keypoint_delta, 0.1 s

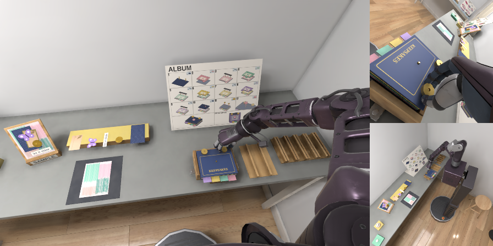R 156 647 342, -1 100 0, -99 -1 -14, 17, tips 10 24 104, 20 53 106, 5 54 105, -8 34 55, -18 33 49. Base. Camera 1576, 0 81 59, 100 0 0

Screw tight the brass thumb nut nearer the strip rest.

R499501499484499492516499507t507532485i497482493m499486493r500500498l501500499
